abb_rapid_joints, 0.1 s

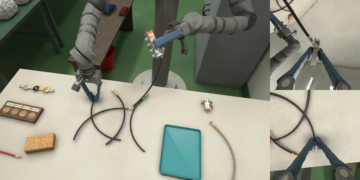R joints 64 17 -46 39 79 -103 -135, 723 -289 14, 9 0 -100, -3 -100 0, 6. L joints 41 30 -57 111 -15 -31 34, 635 -25 280, 79 -60 13, 38 64 67, 16. Camera 1228 13 753, -61 -13 -78, -16 99 -4
T_ROB_R: MoveAbsJ [64.2,17.5,-45.8,38.6,78.6,-103.1,-135.2], vmax, fine, tool0;
T_ROB_R: g_MoveTo 6.5;
T_ROB_L: MoveAbsJ [40.6,30.0,-56.7,111.1,-14.8,-30.9,34.4], vmax, fine, tool0;
T_ROB_L: g_MoveTo 16.4;

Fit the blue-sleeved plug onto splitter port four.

T_ROB_R: MoveAbsJ [64.2,17.2,-46.0,37.9,78.4,-102.6,-135.6], vmax, fine, tool0;
T_ROB_R: g_MoveTo 2.7;
T_ROB_L: MoveAbsJ [40.6,29.9,-56.7,111.1,-14.8,-30.8,34.4], vmax, fine, tool0;
T_ROB_L: g_MoveTo 0.2;
